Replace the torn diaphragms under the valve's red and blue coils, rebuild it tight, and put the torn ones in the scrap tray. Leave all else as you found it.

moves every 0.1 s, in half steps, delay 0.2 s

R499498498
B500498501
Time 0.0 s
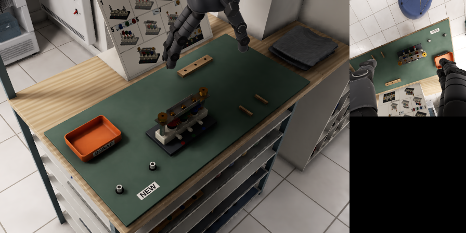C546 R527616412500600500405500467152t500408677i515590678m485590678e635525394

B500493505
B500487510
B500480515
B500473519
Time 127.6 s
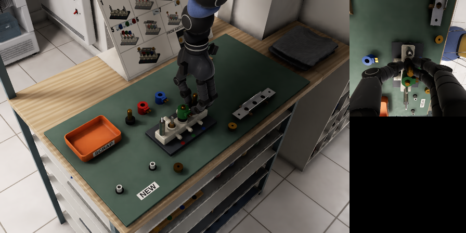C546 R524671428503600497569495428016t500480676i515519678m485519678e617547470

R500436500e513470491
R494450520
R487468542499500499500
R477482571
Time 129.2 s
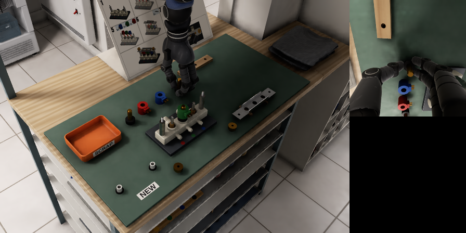C546 R514687461505600494569493428016t500480676i515519678m485519678e612557471

hold
Rt500511496i500491497m500491497
R500496497t500504499i500497499m500497499
Rt500499500i500501500m500501500
R500496497t500498500i500502500m500502500
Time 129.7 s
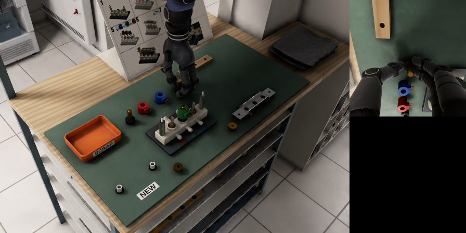C546 R514687461504600495569493428016t500480676i515519678m485519678e613558472

Rt500497500i500503500m500503500
Rt500496500i500504500m500504500
Rt500494500i500506500m500506500
hold
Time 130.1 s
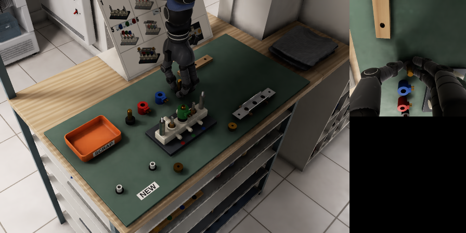C546 R514687461504600495569493428021t500477676i515522678m485521678e613557472

hold
R500484497
R500462497
R500440497
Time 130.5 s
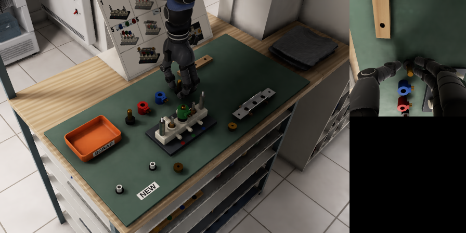C546 R514687461504600495569493428032t500472676i515527678m485527678e613557472

R500426497
R502418496
R500410494e508452482
R503408486
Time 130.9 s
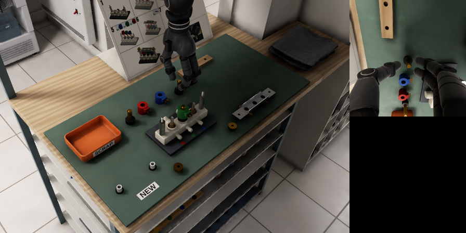C546 R514677461504600495569494428033t500472676i515528678m485527678e615552471

R506410478
R511432465
R514462454
R514492454
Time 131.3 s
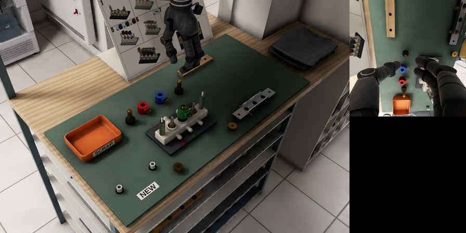C546 R515658459504600495569494428033t500471676i515528678m485527678e619541467

R511512462
R506516478
R503508489
hold
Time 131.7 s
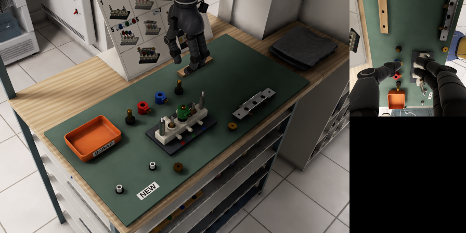C546 R518655450504600495569494428033t500471676i515528678m485527678e620539467

hold
hold
Rt500495502i500504502m500504502
Rt500479506i500520505m500521505
Rt500460506i500539505m500540505
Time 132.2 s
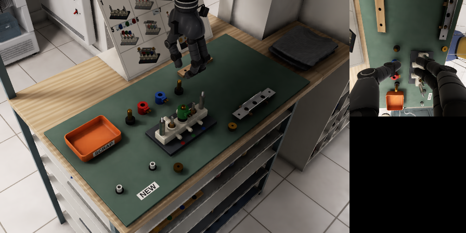C546 R518656449504600495569493428033t500471676i515528678m485527678e620540467

Rt500447499i500553499m500554499
Ri500540496m500540496
Rt500477494i500526494m500525494
Rt500488496
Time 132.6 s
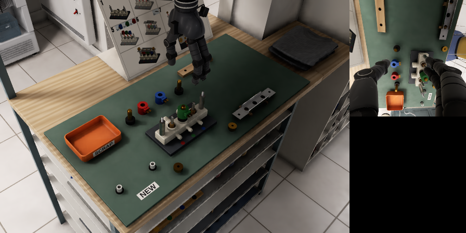C546 R518656449504600495569493428109t500433683i515565684m485565684e620540467

Rm500505498
Rt500499499i500501499m500501499
R500492492501498499500t500510500i500491500m500491500
R503484483503492500500t500513500i500488500m500488500
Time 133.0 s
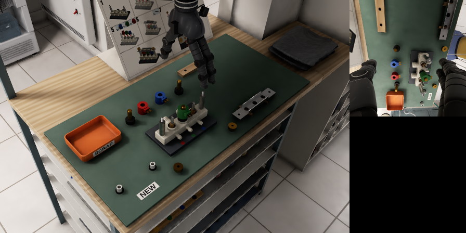C546 R518656449504600495569493428152t500407677i515590678m485589678e620540467

R508482471503484500500t500512500i500489500m500489500
R511486459503476500500t500509499i500489499m500490499e498480486
R511490451503470500500t500507500i500489500m500489500
R513492444503468500500t500505500i500489500m500489500
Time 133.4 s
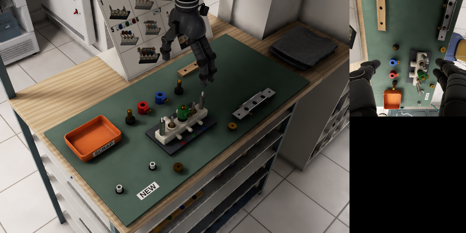C546 R519654446505600496573494432135t500420677i515578678m485578678e620538466

R513498444503468500500t500506500i500488500m500488500
R513504444503468500500t500507500i500488500m500488500
R514516448503470500500t500508500i500488500m500488500
R513530452503472500500t500508500i500488500m500488500
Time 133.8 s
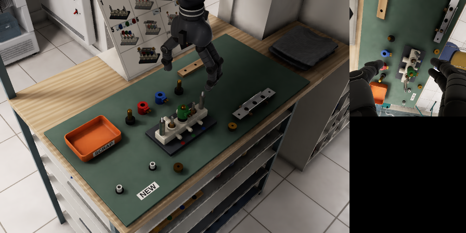C546 R521653437505600499585496447116t500427677i515566678m485566678e619533463

R510540464501478501500t500509500i500488498m500488498e484512501
R505540479501488501500t500509500i500488493m500488493
R503526492500496500500t500509500i500488487m500488487
R502512496t500509500i500488485m500488485
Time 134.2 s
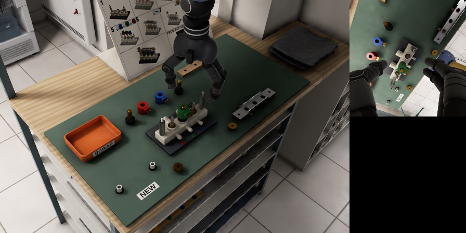C546 R524660427504600503595497468089t500438677i515550678m485550678e616533461

Rt500509498i500489489m500489489
Rt500511490i500490494m500490494
Rt500512486i500491498m500491498
Rt500512485i500487500m500487500
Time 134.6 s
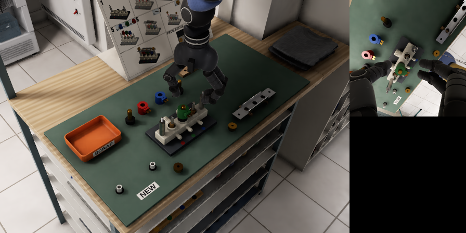C546 R524663426504600503595497470064t500448677i515535663m485535663e615535462

Rt500511490i500488500m500488500
R500504497t500508495i500495500m500495500
R500516497t500507499i500496500m500496500
R500534497t500505500
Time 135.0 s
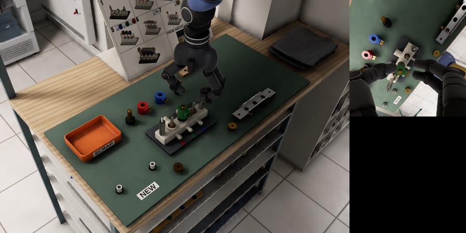C546 R524663426504600503595497470036t500464661i515522660m485522660e615535462

R500554497t500506501
R500558497t500507500
R500544497t500507500
R500520497t500506500
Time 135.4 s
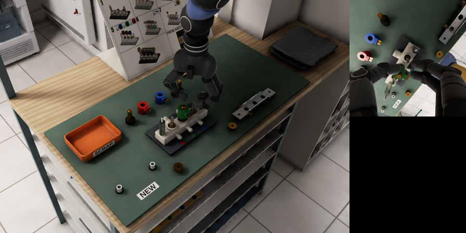C546 R524670426504600503595497470021t500473659i515516660m485516660e613539463

Rt500505500
Rt500501499i500498499m500498499
R500498497t500503500i500496500m500496500
Rt500505500i500495500m500495500
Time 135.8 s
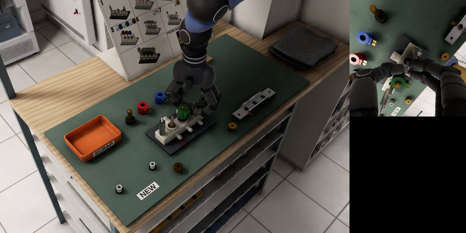C546 R524677426504600503595497470013t500481659i515516660m485516660e611543464

Ri500495500m500495500
Rt500505500i500495500m500495500
Rt500504500i500495500m500495500
Rt500500499i500499499m500500499
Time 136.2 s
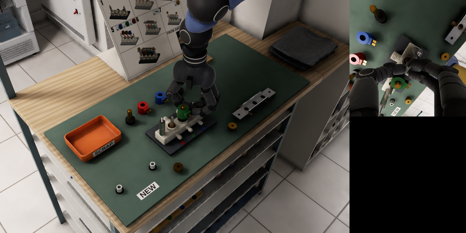C546 R524677426504600503595497470003t500485659i515511660m485511660e611544465

Rt500501498i500498498m500500499
Rt500503497i500496497m500499498
hold
Rt500504498i500495498m500497499
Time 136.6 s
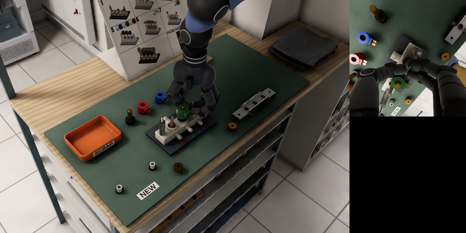C546 R524677426504600503595497470000t500487658i515510660m485509660e611544465

hold
hold
Rt500504498m500499500
Ri500494497
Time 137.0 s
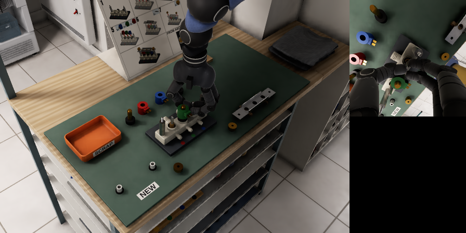C546 R524677426504600503595497470000t500487658i515510660m485506658e611544465

R500492497e500494497
R500482497
R500464497
R502446496
R500434497
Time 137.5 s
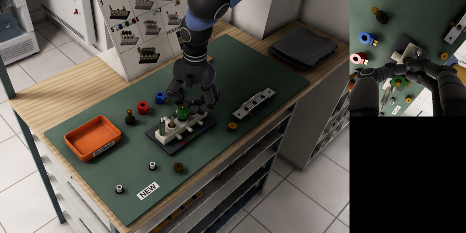C546 R524676426504600503595497470000t500487658i515510661m485505658e612542464

R500428497
R501440510
R502458531e523480498
R505478561e527492508
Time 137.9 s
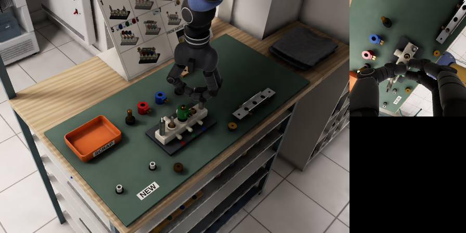C546 R524663426504600503595497470000t500487658i515510661m485505658e615535462

R507486589e532500517
R510492604e532506522
R509494609e530510521
R508496608e525512518
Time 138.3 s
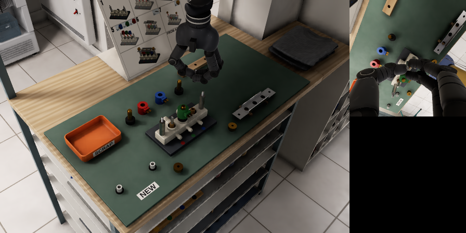C546 R525657441504600502595497470000t500487658i515510661m485505658e622532463

R509498609e521514516
R508506608e515518519
R508518608e506524519
R508534602e501532518
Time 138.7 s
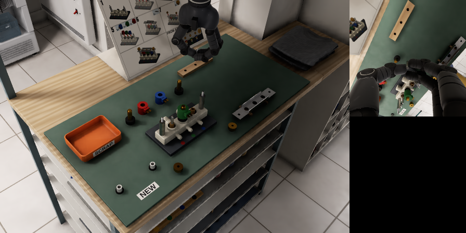C546 R527657462504600502595497470000t500487658i515510661m485505658e628534467

R507552592e498558530
R508570572e499580540
R507586551e490578534
R502582528
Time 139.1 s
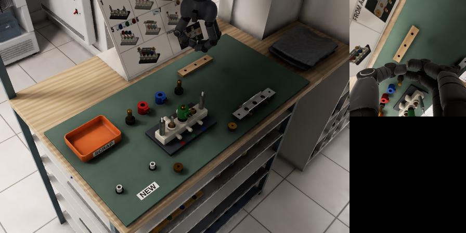C546 R529666486504600502595496470000t500487658i515510661m485505658e629541472

R500562508
R501536499e497544517
R502514496
hold
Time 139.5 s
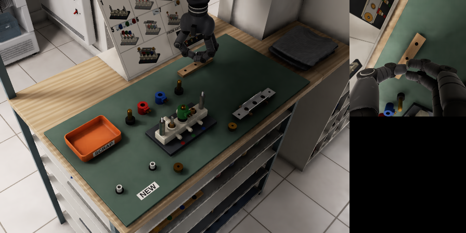C546 R529682492504600502595497470000t500487658i515510661m485505658e627553477

hold
hold
hold
R500496497
hold
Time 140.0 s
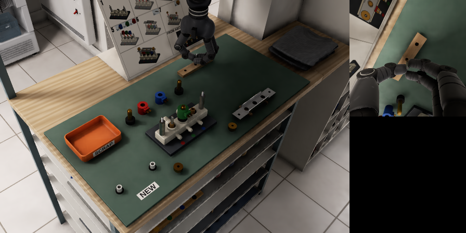C546 R529683492504600503595497470000t500487658i515510661m485505658e628556478

R500496497
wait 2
R500508500500500503500
R500518503498500504500
R503522503
R501518501499500501500
R500514497
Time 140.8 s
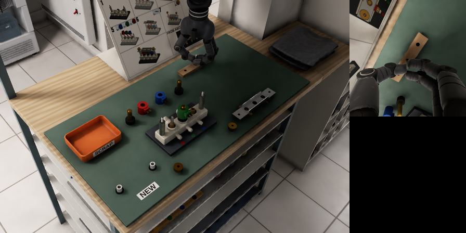C546 R529684492503600503595498470000t500487658i515510661m485505658e629558479

R500510497
R500504497
Rt500504499i500493496m500499500
hold
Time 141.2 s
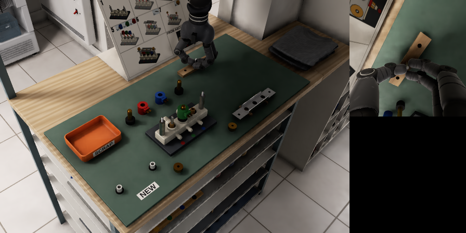C546 R529689493502600501595499470000t500487658i515510661m485505658e629560480

hold
hold
hold
R501498499
hold
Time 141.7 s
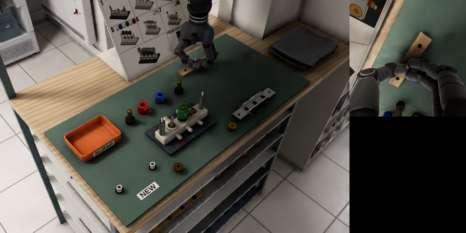C546 R529689493502600501595499470000t500487659i515510661m485504658e629561480

hold
hold
Rt500502499i500496498
R501496499t500499500i500499500
